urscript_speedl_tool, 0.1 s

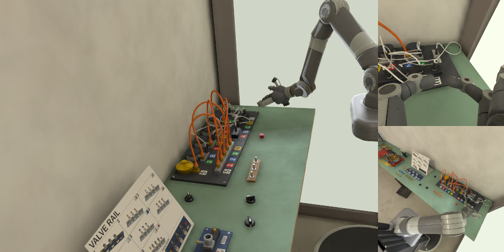R 301 889 1936, -71 43 55, 60 -3 80, 20, tips 0 -23 158, 30 121 161, 0 21 160, -30 123 159. Base. Camera 1019, -6 46 89, 99 12 0

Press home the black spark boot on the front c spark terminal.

speedl(in_tool([0.016, -0.072, -0.032, -0.65, -0.12, 0.47]), a=5)
rq_move(220)
set_thumb([0.000, 0.000, 0.000])
set_index([0.000, 0.000, 0.000])
set_middle([0.000, 0.000, 0.000])
set_ring([0.000, -0.008, 0.009])
set_base([0.000, 0.000, 0.00])
